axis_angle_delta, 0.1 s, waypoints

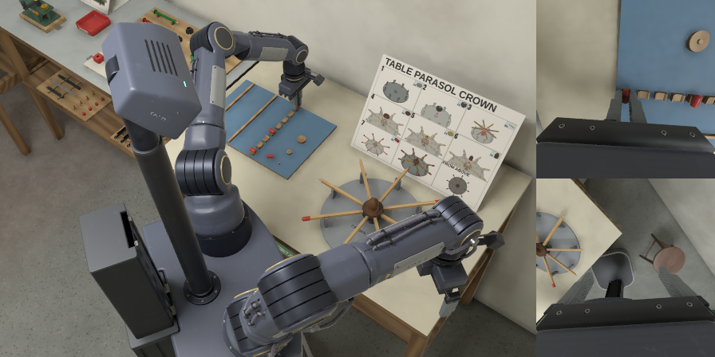R 404 -260 332, 0 0 -100, -15 -99 0, 110. L 437 576 37, 0 0 -100, -85 -52 0, 12. Base. Camera 3 -648 1364, 15 59 -80, 94 -34 -8

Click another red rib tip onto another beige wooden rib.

right position: 0.0 0.0 0.0; rotation: 0.97 -0.22 -0.04 0.1
left position: -0.9 -4.1 5.2; rotation: -0.12 -0.31 -0.94 0.2; gripper: 0.0
base: 0.0 0.0 0.0
